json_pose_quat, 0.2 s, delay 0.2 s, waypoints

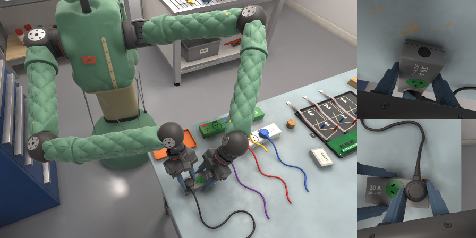R 835 301 59, 41 21 -89, 43 -91 -2, 36. L 822 361 28, 10 -50 -86, 98 18 0, 55. Camera 1179 189 844, -63 14 -77, 22 98 0
{"right": {"position": [0.835, 0.301, 0.059], "rotation": [0.059, -0.948, -0.210, -0.231], "gripper": 0.036}, "left": {"position": [0.822, 0.361, 0.028], "rotation": [0.204, 0.618, 0.740, -0.167], "gripper": 0.055}}

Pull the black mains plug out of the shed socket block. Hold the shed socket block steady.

{"right": {"position": [0.834, 0.301, 0.068], "rotation": [0.057, -0.947, -0.210, -0.236], "gripper": 0.027}, "left": {"position": [0.821, 0.362, 0.009], "rotation": [0.197, 0.619, 0.742, -0.165], "gripper": 0.045}}
